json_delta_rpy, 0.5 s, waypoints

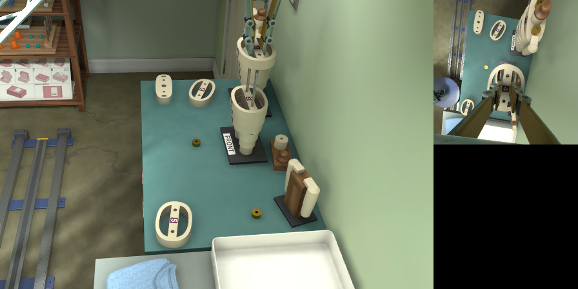R 1015 -138 365, 0 0 -100, 80 -60 0, 21. Base. Camera 86 -809 1010, 57 48 -66, 68 -73 7

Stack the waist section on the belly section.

{"arm": {"position": {"x": -0.2, "y": 0.0, "z": -14.7}, "grip": 0.06}, "base": {"forward": 0.0, "left": -0.1, "turn_left": 0.0}}
